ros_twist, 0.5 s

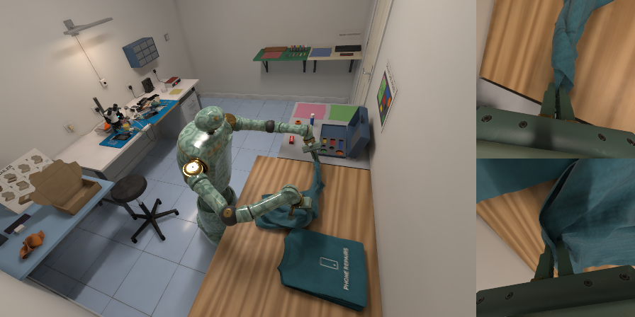R 703 -180 891, 42 30 -85, -90 9 -42, 8. L 704 213 879, 42 -30 -85, -90 -6 -43, 4. Base. Camera 722 -871 1884, -35 66 -67, 93 35 -14

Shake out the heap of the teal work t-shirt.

right_twist: {linear: {x: 0.075, y: 0.002, z: -0.062}, angular: {x: -0.12, y: -0.01, z: -0.04}}
right_gripper: {position: 0.005}
left_twist: {linear: {x: 0.076, y: 0.000, z: -0.066}, angular: {x: 0.13, y: -0.03, z: 0.04}}
left_gripper: {position: 0.004}
cmd_vel: {linear: {x: 0.000, y: 0.000}, angular: {z: 0.000}}
